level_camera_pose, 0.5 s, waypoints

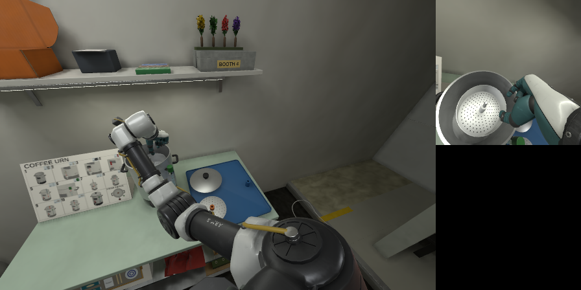R -287 412 544, -19 98 3, 12 -1 99, 22, tips 15 21 124, 15 73 126, 7 44 74, -10 40 66, -22 39 60. Base. Head -46 35. Camera 747, 1 58 82, 100 -1 0
R428603386481598503512499599022t500500500i500500500m500500500r500500500l500500500 B500500500 E500500

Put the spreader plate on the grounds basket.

R458611380487599501499498600023m500499500r500500499
